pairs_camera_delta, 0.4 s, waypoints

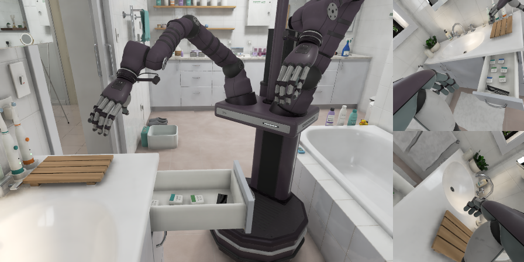R -265 -18 816, -30 87 38, -11 37 -92, 114, tips 15 -48 120, 21 134 124, 4 134 123, -13 134 119, -31 134 100. L 279 -107 747, 0 92 39, 67 -29 68, 114, tips 15 24 137, 21 -109 141, 4 -109 141, -13 -110 136, -28 -111 118. Camera 564, 0 -92 -39

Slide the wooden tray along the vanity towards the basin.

R: position x=-37 y=+94 z=-40 rotation rx=+1.4 ry=-10.5 rz=+0.7 thumb thumb_x=+0 thumb_y=+0 thumb_z=+0 index index_x=+0 index_y=+0 index_z=+0 middle middle_x=+0 middle_y=+0 middle_z=+0 ring ring_x=+0 ring_y=+0 ring_z=+1 little little_x=+0 little_y=+0 little_z=+1 | L: position x=+0 y=+0 z=+1
